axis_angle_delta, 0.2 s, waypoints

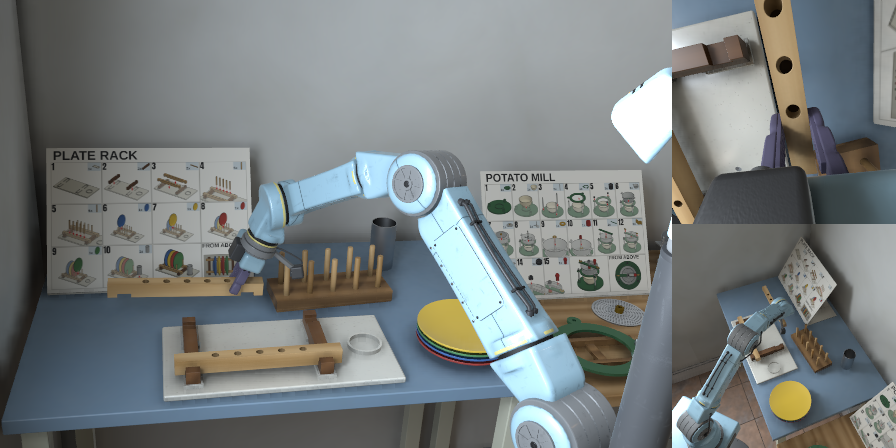R 727 -49 935, 34 26 -91, 75 -65 9, 23. Camera -153 886 1638, 52 -75 -40, -80 -60 6

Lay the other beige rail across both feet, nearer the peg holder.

position: -4.9 -1.4 0.9; rotation: 0.90 0.42 0.12 4.3; gripper: 0.0
